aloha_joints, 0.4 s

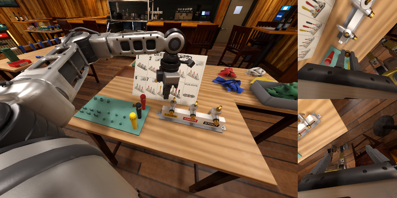R joints 120 61 -90 107 112 -110 50, 377 -281 311, 0 0 -100, 0 -100 0, 110. L joints 98 45 -90 105 97 -94 9, 430 178 177, 0 0 -100, -78 -62 0, 16. Torso joints 457. Base. Head 34 42. Camera 109 47 457, 61 42 -67, 57 -82 0
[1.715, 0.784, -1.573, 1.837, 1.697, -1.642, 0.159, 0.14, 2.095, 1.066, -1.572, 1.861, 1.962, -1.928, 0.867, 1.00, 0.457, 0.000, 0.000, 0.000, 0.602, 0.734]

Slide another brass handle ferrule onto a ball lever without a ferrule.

[1.706, 0.466, -1.560, 1.531, 1.688, -1.644, 0.172, 0.00, 2.096, 1.066, -1.572, 1.860, 1.963, -1.929, 0.867, 1.00, 0.457, 0.000, 0.000, 0.000, 0.600, 0.733]
